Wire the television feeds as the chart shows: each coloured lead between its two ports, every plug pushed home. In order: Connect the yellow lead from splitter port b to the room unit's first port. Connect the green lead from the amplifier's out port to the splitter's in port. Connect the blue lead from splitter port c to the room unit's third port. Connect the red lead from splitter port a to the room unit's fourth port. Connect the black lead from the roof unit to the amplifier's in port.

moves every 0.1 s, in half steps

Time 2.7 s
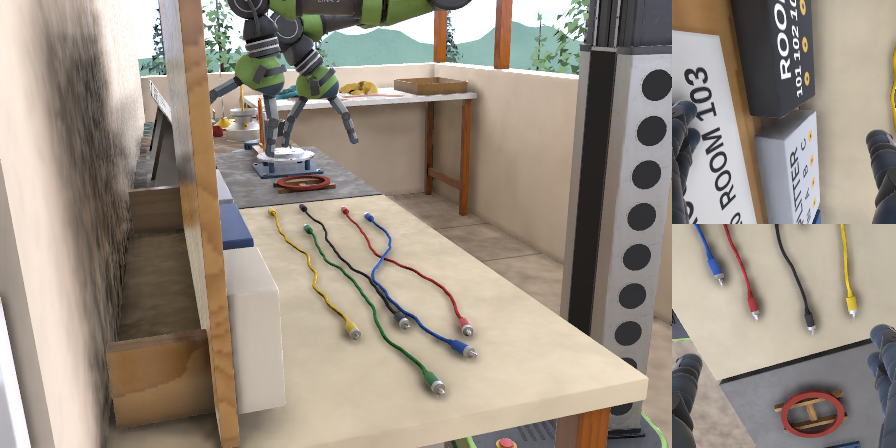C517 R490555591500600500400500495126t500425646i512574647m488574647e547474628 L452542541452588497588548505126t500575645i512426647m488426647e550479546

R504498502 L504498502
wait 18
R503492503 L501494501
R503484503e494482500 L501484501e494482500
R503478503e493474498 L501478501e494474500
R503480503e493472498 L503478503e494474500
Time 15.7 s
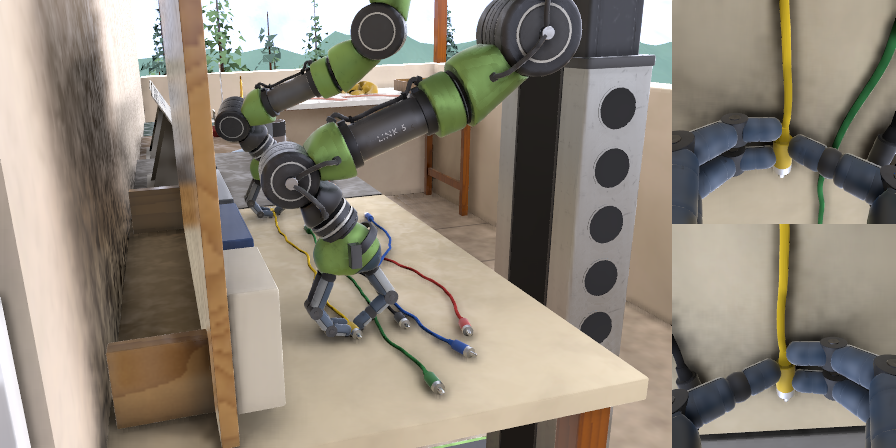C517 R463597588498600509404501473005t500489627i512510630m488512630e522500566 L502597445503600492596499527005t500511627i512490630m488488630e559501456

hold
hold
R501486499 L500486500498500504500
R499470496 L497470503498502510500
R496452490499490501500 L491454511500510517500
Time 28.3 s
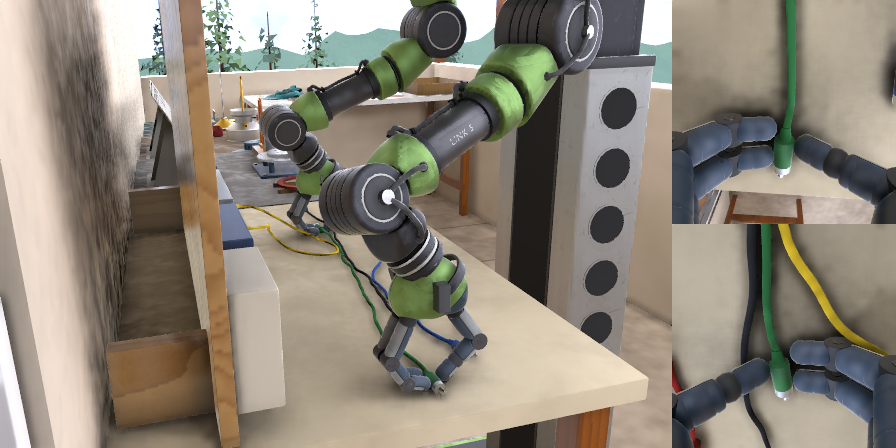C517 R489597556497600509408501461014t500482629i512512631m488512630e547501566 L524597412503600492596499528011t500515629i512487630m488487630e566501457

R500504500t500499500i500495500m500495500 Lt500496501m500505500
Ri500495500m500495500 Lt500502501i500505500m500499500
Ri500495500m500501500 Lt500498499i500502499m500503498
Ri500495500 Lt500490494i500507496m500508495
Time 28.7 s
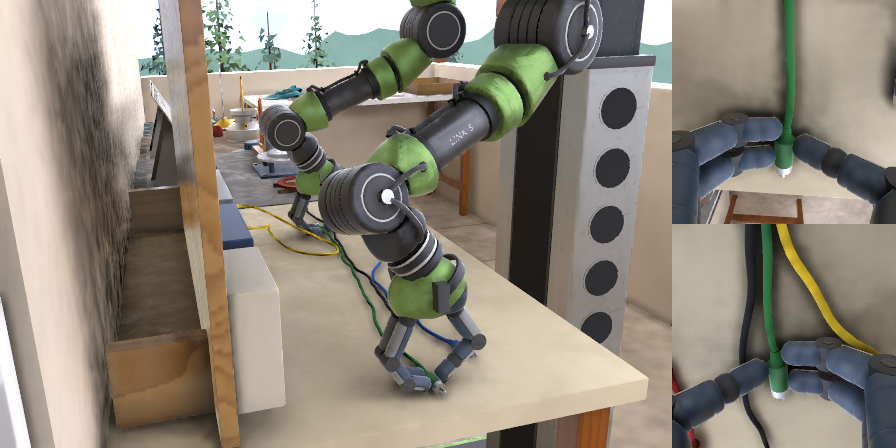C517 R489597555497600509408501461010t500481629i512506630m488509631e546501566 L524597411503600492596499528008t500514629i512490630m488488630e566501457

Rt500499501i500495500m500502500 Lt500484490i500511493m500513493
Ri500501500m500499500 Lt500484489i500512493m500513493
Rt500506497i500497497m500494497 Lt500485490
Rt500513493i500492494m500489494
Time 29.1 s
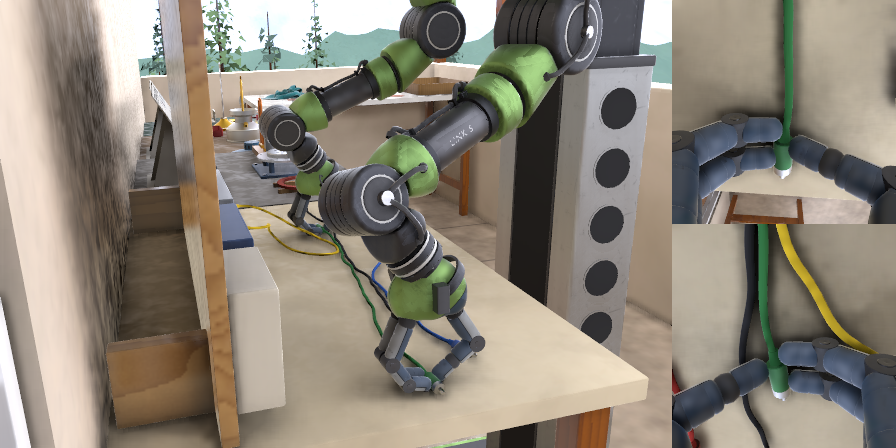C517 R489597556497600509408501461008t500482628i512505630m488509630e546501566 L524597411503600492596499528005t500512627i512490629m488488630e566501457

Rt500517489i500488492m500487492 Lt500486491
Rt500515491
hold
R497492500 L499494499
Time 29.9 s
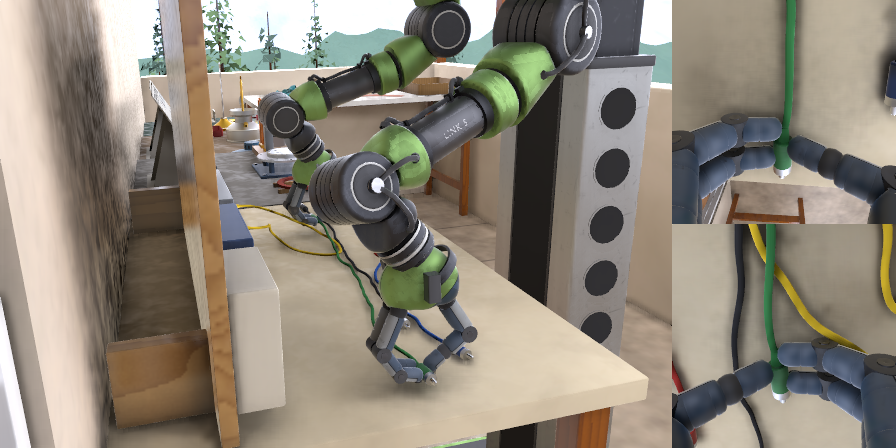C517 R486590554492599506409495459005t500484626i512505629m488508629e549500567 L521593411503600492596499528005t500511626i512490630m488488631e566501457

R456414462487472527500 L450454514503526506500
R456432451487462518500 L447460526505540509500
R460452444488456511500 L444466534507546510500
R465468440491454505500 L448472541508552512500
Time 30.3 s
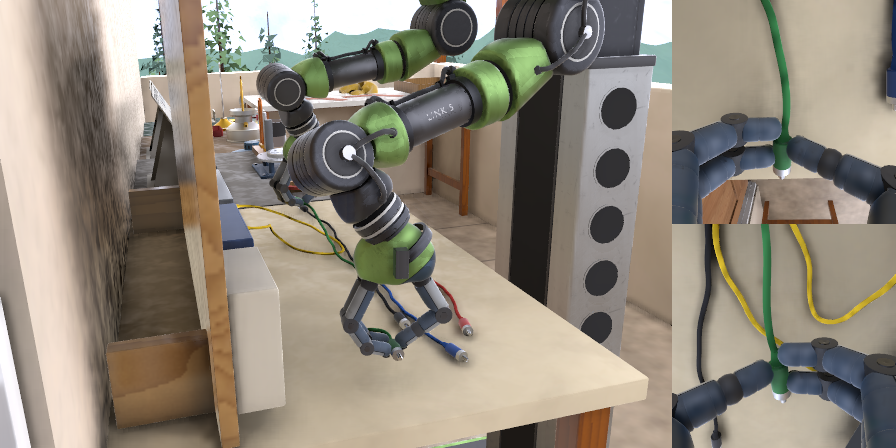C517 R479580546482598497419483443005t500484626i512505629m488508629e552500570 L513587415498600494600503508005t500510626i512490630m488488631e566501457

R470476437491454503500 L451476547507552513500
R478478436493454501500 L456478550507554513500
R482480434492454500500 L459478553507552513500
R487482435493454498500 L460480554507554513500
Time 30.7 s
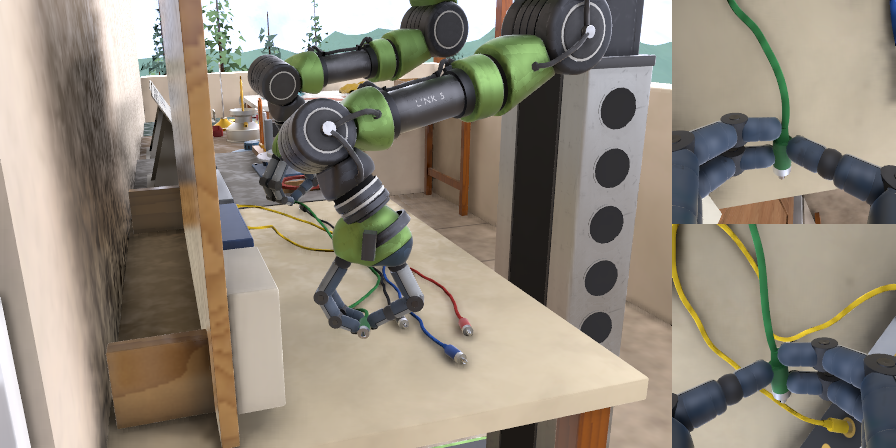C517 R475576536483598489435480426005t500484626i512505629m488508629e548501569 L505584422490600500598509480005t500510626i512490630m488488631e569501458

R490486432493456498500 L460482557507554513500
R490488432494456497500 L462484558507554513500
R493490432494458497500 L463484560507552513500
R495490431493456496500 L465486561508552512500
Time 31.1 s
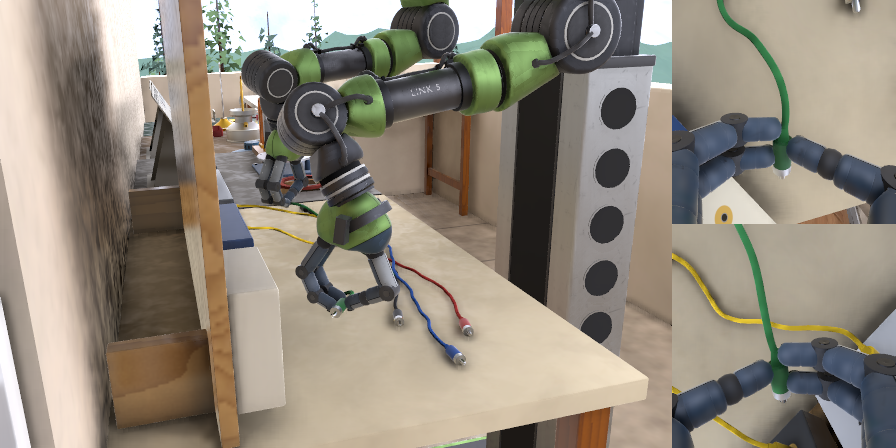C517 R473575526488598483454479414005t500484626i512505629m488508629e543501568 L499581431485599506587516454004t500510626i512490630m488488631e572501459

R496492429492456497500 L463486563508552512500
R498494428490456501500 L464488564508554512500
R499494429489456503500 L464490564507554513500
R499496429487454504500 L464492567507554513500
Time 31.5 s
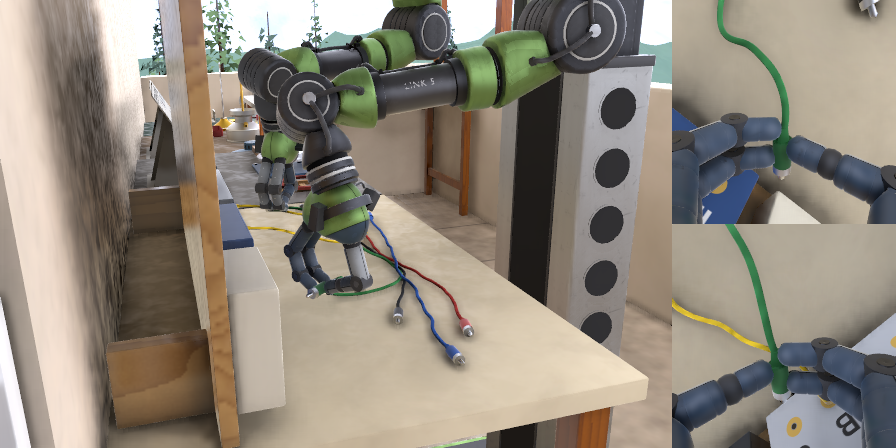C517 R473574514493597476475475407005t500484626i512505629m488508629e539501565 L493580441482597515570523433004t500510626i512490630m488488631e573501458

R500498428486454505500 L464492567507552513500
R499502426486454505500 L463494568507552513500
R499504424486454505500 L462496570508552512500
R498510422486454505500 L457500571508554512500
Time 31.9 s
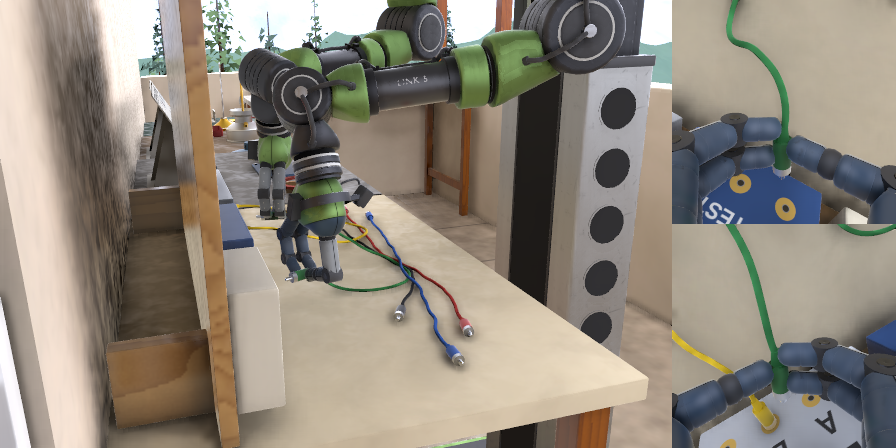C517 R473574503498595468499468405005t500484626i512505629m488508629e536501563 L487579452482595523547529417004t500510626i512490630m488488631e573501457

R496516421487456507500 L456504572508552512500
R495524422487460507500 L456508570507548513500
R493530426489466505500 L457512565505540511500
R494528442491476503500 L465512550504528507500
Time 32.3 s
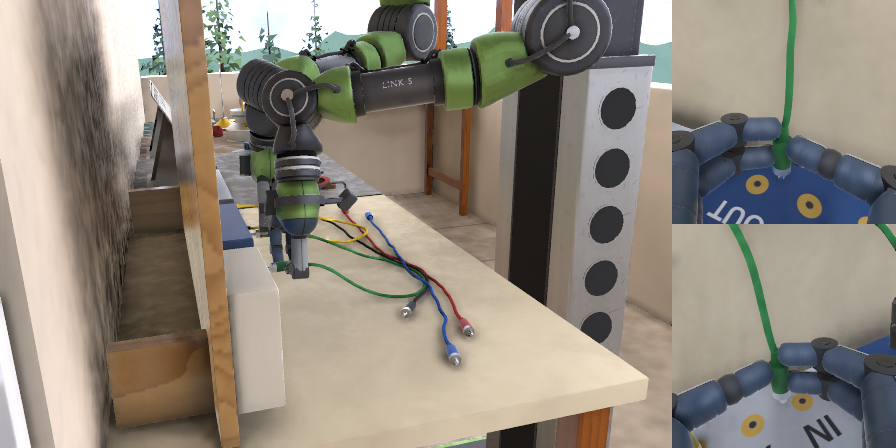C517 R472578490502592462520462410005t500484626i512505629m488508629e532501558 L480580462483594531524534409004t500510626i512490630m488488631e569501456

R497522459 L475510535
R498514477 L485504519
hold
hold
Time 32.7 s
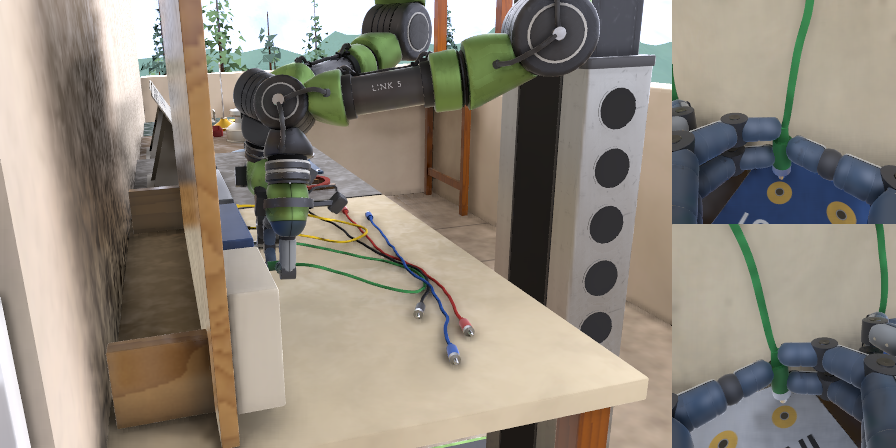C517 R471581486504592461523461411005t500484626i512505629m488508629e529501555 L477581466484593532519535408004t500510626i512490630m488488631e566501457

hold
R503498500 L501500501
hold
R500498500 L500500500
R494498500 L494498500
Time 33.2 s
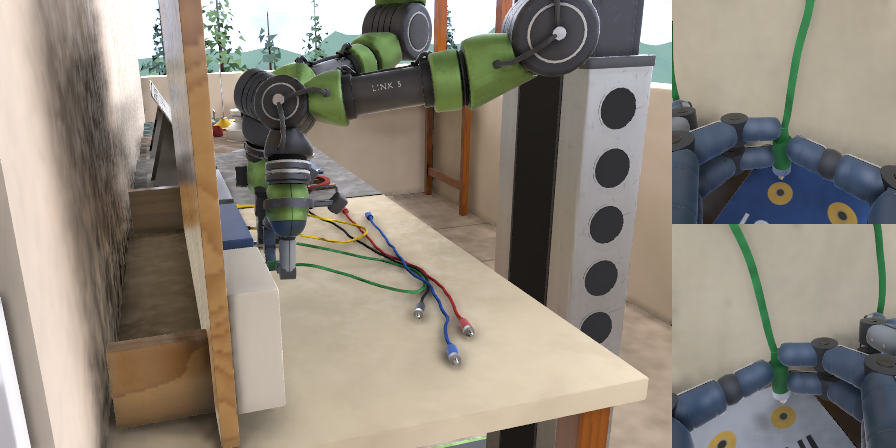C517 R471581486504592461523461411005t500484626i512505629m488508629e529501555 L477581466484593533519535408004t500510626i512490630m488488631e566501457

R486498500501500499500 L487498498501502499500
R483498500503500497500 L483498497
R484498498 L482500495502502496500
R487500498 L485500495
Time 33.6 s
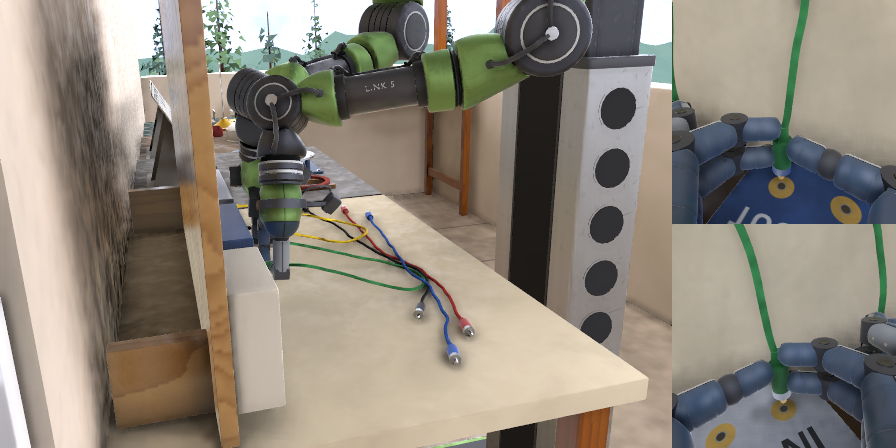C517 R469581486505592462523462411005t500484626i512505629m488508629e527501553 L475581465485593533519536409004t500510626i512490630m488488631e563501457

R489498497 L489498497
R489498497 L490498498
R489498497 L490498498
R487498498 L489498497
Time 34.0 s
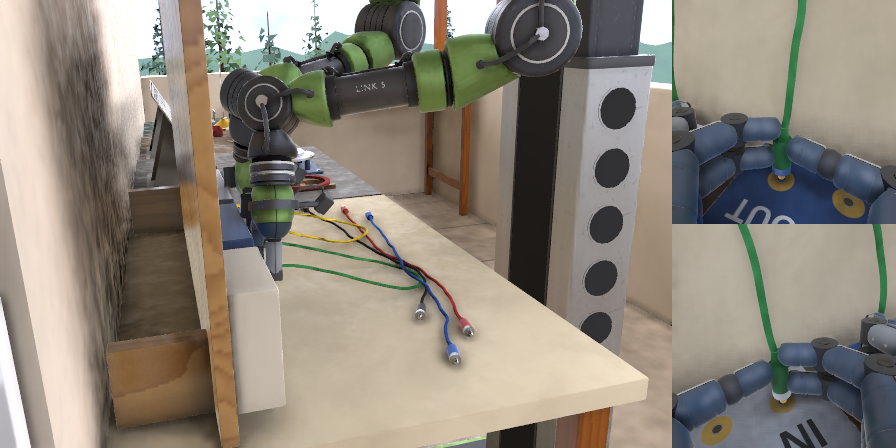C517 R467580485505592462523462411005t500484626i512505629m488508629e525500552 L473581465486593534519536409004t500510626i512490630m488488631e561501457

R486498497 L486498497
R486498497 L485498495
R482498495500500500500 L482498495
R479498495 L479498495
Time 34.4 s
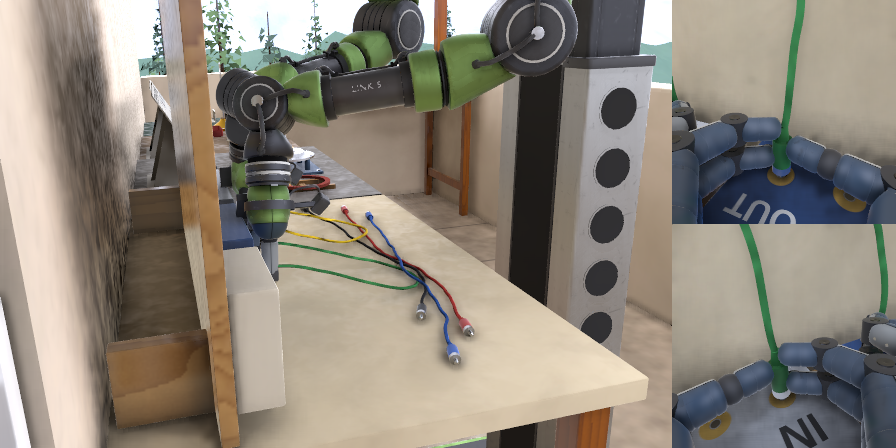C517 R466581485505592462523462410005t500484626i512505629m488508630e524500551 L471581464486593534519536409004t500510626i512490630m488487631e559501457

R478498494 L476498495
R475498494 L475498494
R473498492 L472498494
hold
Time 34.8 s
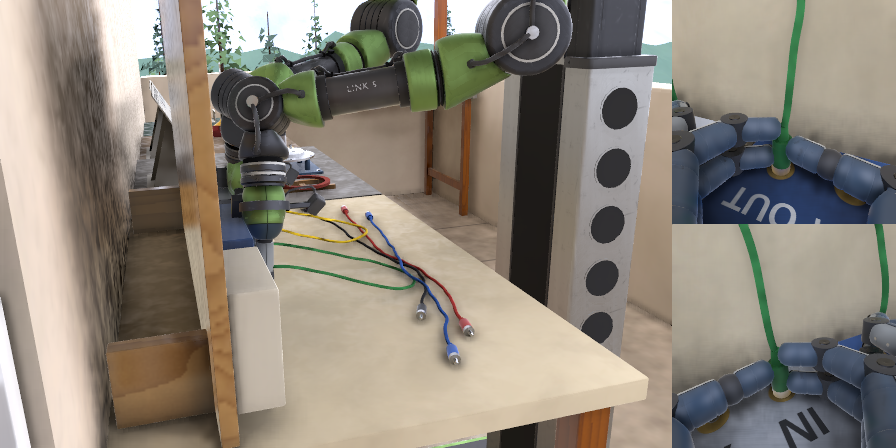C517 R464581485506592462523462410005t500485626i512505630m488508630e523499549 L470581464486593534519536409004t500510625i512490630m488487631e557501457

hold
L479498495500500503500
hold
hold
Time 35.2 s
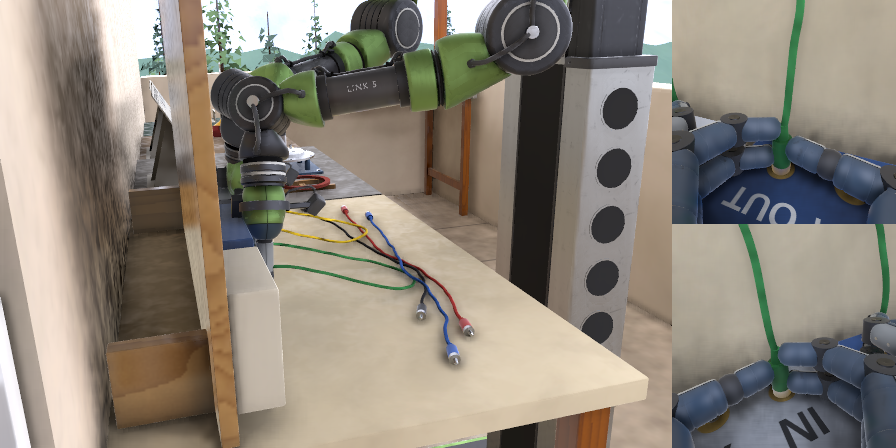C517 R464581485505592462523462410005t500485626i512505630m488508630e522499549 L470581464486593533519536408004t500510625i512489630m488487631e557501457

hold
R486498497 L486498497
R492498497 L492498500
R496498498 L497498500
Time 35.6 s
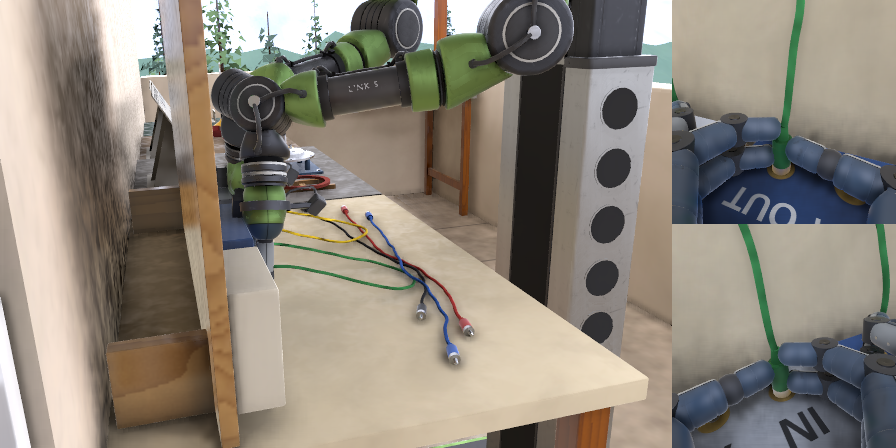C517 R464581485505592462523462410005t500485626i512505630m488508630e522499549 L470581464485593533518536408004t500510625i512490630m488487631e557501457

R500498500t500513493i500488493m500488493 L501498501t500488493
R500498500t500509495i500494495m500492495 Lt500493497i500508495m500510494
R500498500t500503500i500504499m500502499 Lt500501501i500500498m500502497
Rt500498503i500511501m500508501 Lt500507504i500494500m500496499
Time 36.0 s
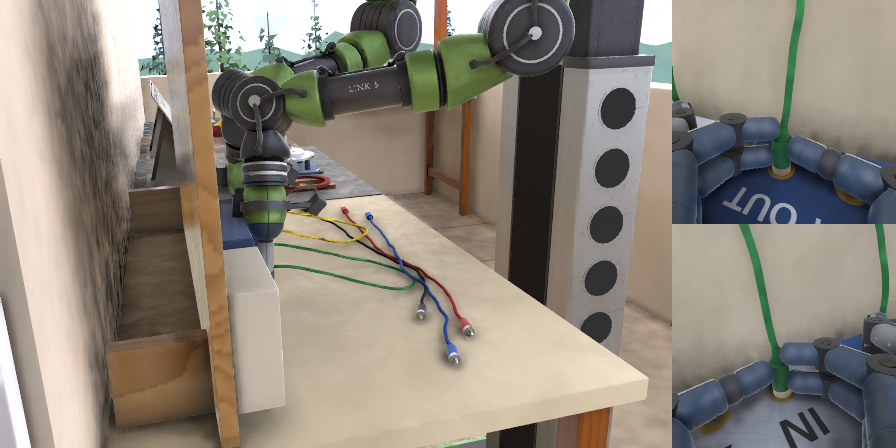C517 R464581485505592462523462410007t500485627i512507630m488510630e523500550 L470581464485593533518536408006t500511626i512488631m488487631e559501457

Rt500497503i500512501m500509501 Lt500508504i500493500m500495499
Rt500496503i500511501m500508501 Lt500509503i500494500
Ri500505500m500504500 Lt500505501i500497500
Rm500501500 Lt500501500m500499500
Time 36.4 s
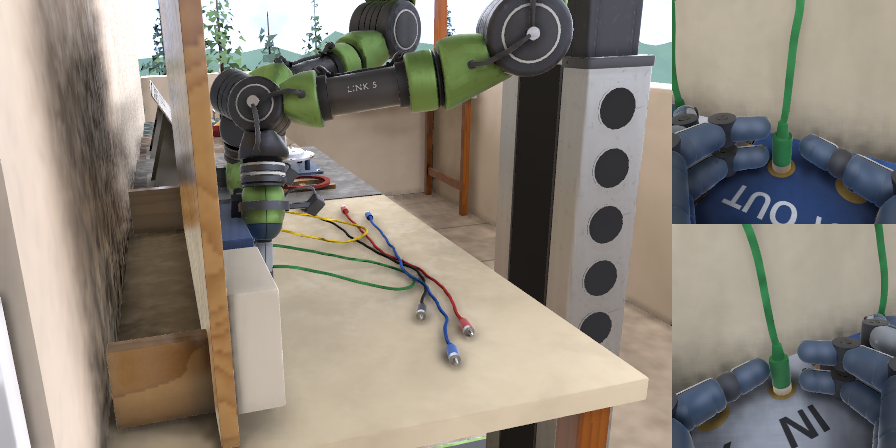C517 R464581485505592462523462410020t500481630i512518630m488518631e523500550 L470581464485593534519536409020t500520630i512483630m488483630e558501457

R504496502t500501500 L506498500
R510486507 L511488500
R515476513i500499500 L520478498
R522472518 L527470499
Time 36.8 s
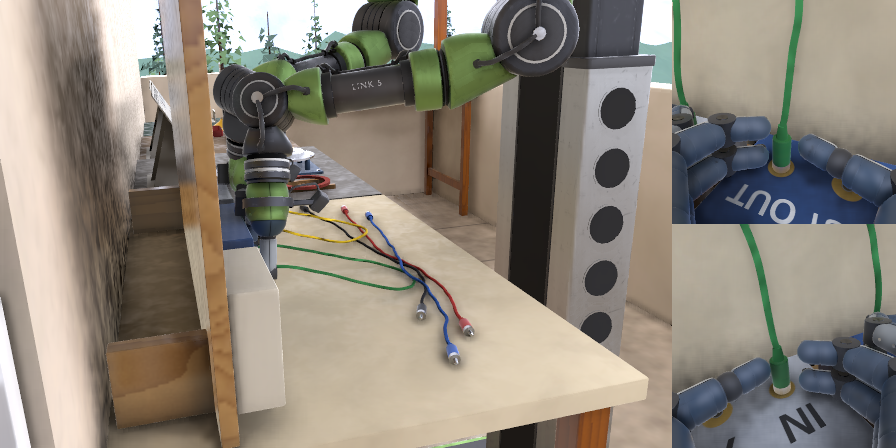C517 R465579486505592462523462410019t500482630i512517630m488518631e524500551 L471580463485593534519536409019t500519630i512483630m488482630e560501457

R531470521500502500500 L535470499500498500500
R550470538503512497500 L554468496497490497500
R568468560506524497500t500497499i500502500m500502500 L574468490496480496500t500502500i500498500m500498500
R579474583510536496500 L587472481493470493500
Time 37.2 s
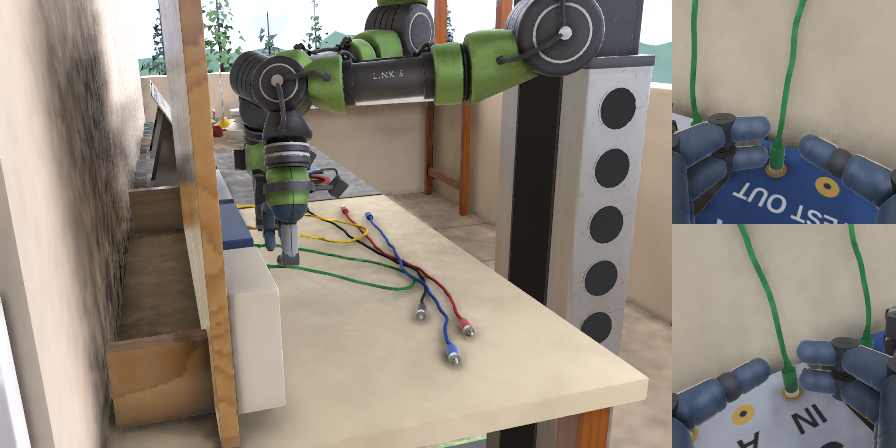C517 R472574492503593463516463408020t500481629i512518630m488518631e530501557 L479575462484594531524534409020t500519630i512482630m488482631e568501456

R583480595511544495500t500496500i500504500m500503500 L591478474492462491500t500504500i500496500m500496500
R580488604513548493500m500503500 L590486467490458490500
R575494608513550493500t500497500i500504500m500504500 L587492461492456488500t500503500i500497500m500497500
R572500611513550493500 L583500457492456488500i500498500
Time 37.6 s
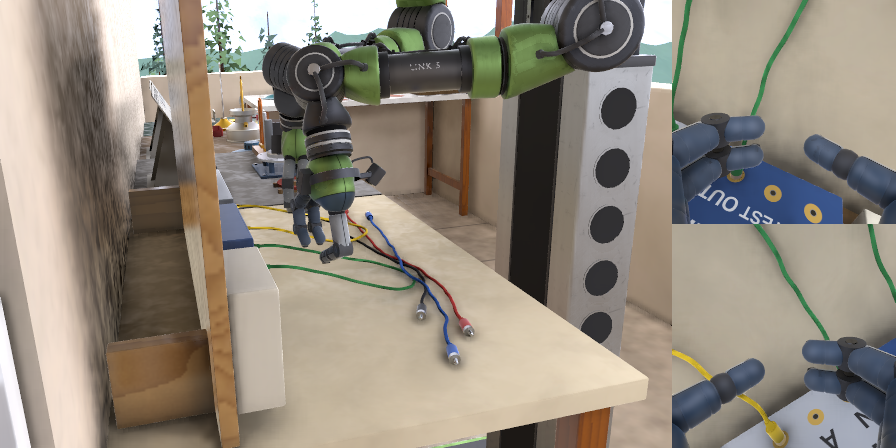C517 R484572508497595469492469405027t500477629i512521630m488522631e541501569 L493573457483596524545529416027t500523630i512478630m488478631e579500456

R568504612513550493500 L580504454492456488500
R567506613516550493500 L579506452490456490500
R565510612514550495500 L579508452490456490500
R565512612514552495500 L576510452490454490500
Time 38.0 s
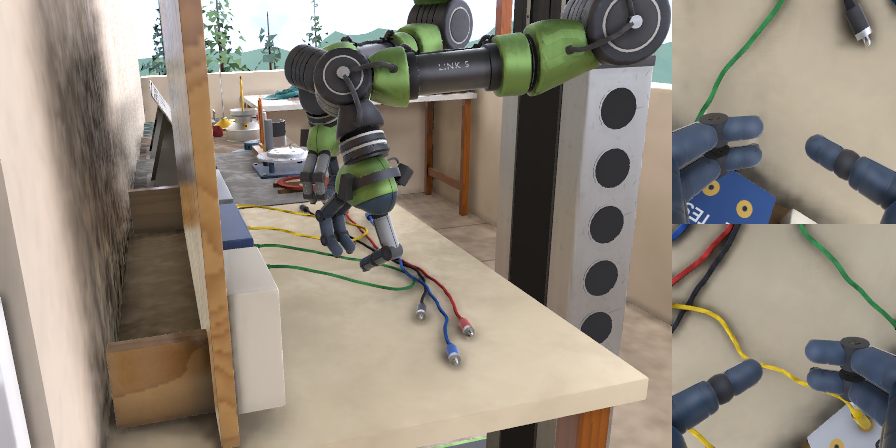C517 R494573525493597477466476409030t500476629i512523630m488523631e552499578 L505574450484597515565522428029t500524630i512478631m488478631e586499457

R562514612513552496500 L573514452490454490500
R561516610513552493500 L572516451490454490500
R557518609513552493500 L569518451490456490500
R554518603514550492500 L568518452492456488500
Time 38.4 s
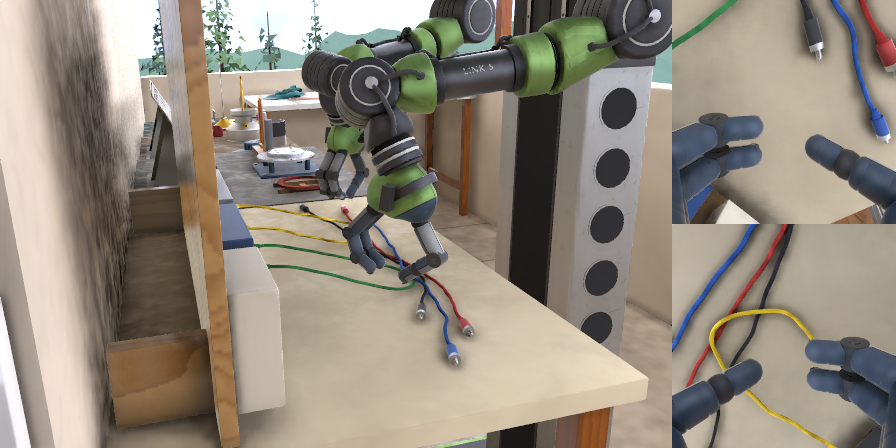C517 R503576543491599486441483421030t500476629i512523630m488523631e564495583 L516576442486599507582516445029t500524630i512477631m488478631e592498460

R551520600516550493500 L563520453490456490500
R549520597516550493500 L560520456490456490500
R546522594516552493500 L558522456489456488500
R544524590516552493500 L555524459490456487500
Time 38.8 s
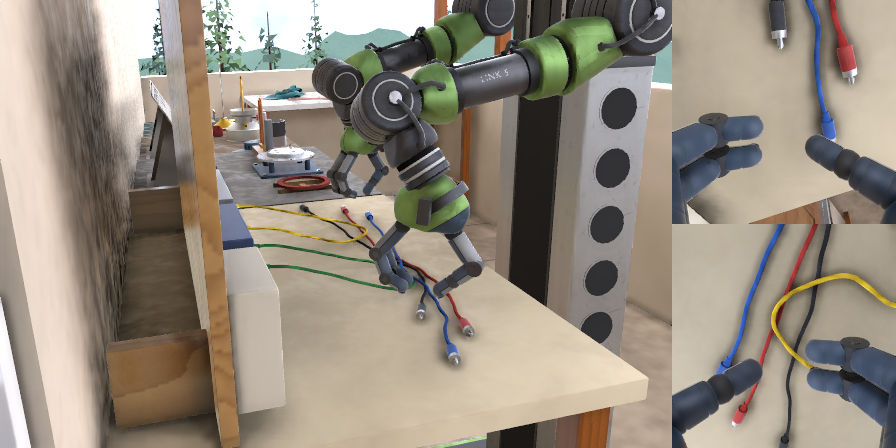C517 R510579558492600496422491439030t500476629i512523630m488523631e574492580 L526580435491600500593509465029t500524630i512477631m488478631e593497465

R542526584516552493500 L550524460492456488500
R536528576514550495500 L543526464490456490500
R531528564514550495500 L536526468490456490500
R520524547511542495500 L526524478492462491500
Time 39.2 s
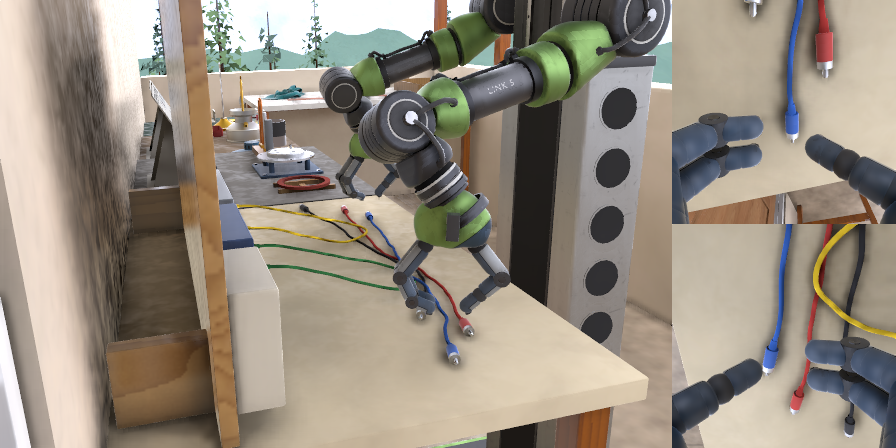C517 R515583570495600505408498461030t500476629i512523630m488523631e579491568 L532584429497600494599502487029t500524630i512477631m488478631e591497468

R513520531510534496500 L517520486493470493500
R507512516507522496500 L509514492
L504506496497490497500
hold
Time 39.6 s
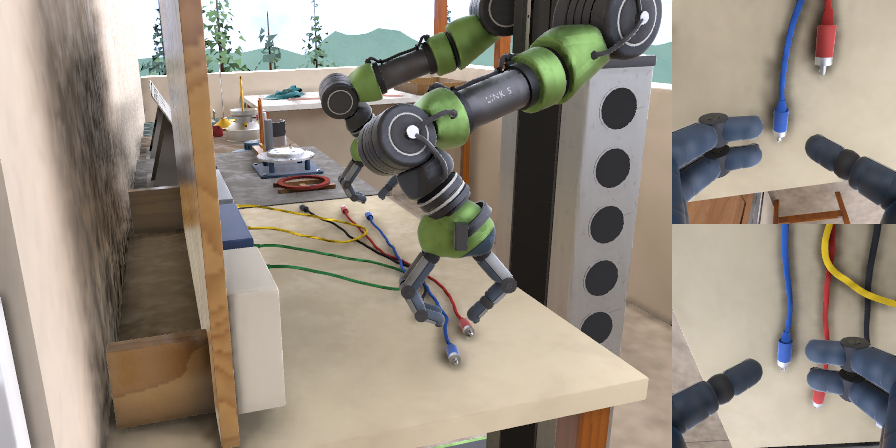C517 R517585572498600509404501473030t500476629i512523630m488523631e578492563 L534586428500600491600499498029t500524630i512477631m488478631e588498468

hold
hold
L500500500
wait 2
R499500501 L499500501
R497502500 L497502500
hold
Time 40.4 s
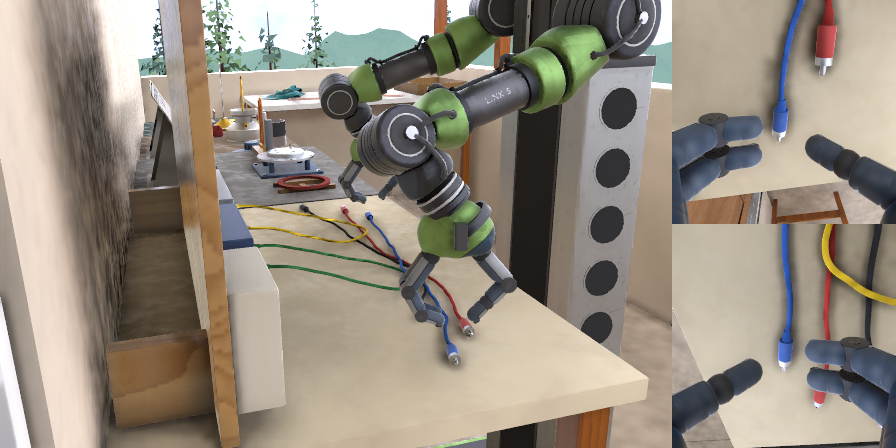C517 R517585573498600509404501473030t500476629i512523630m488523631e578492563 L534586428501600491600499498029t500524630i512477631m488478631e588498468

L497500500
hold
hold
R500492494500502500500 L499492493
R498488483500506503500 L498486480
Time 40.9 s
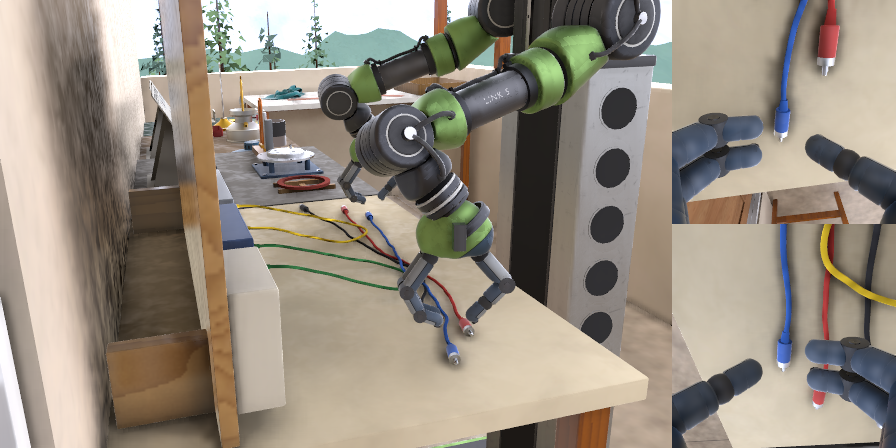C517 R516585572498600509404501473030t500476629i512523630m488523631e577492564 L534586428501600491600499498029t500524630i512477631m488478631e588498467

R494484456498510507500 L494482450
R492486430497514511500 L492484419
R491492409497518508500 L490490394
R490500402496520504500 L489500387
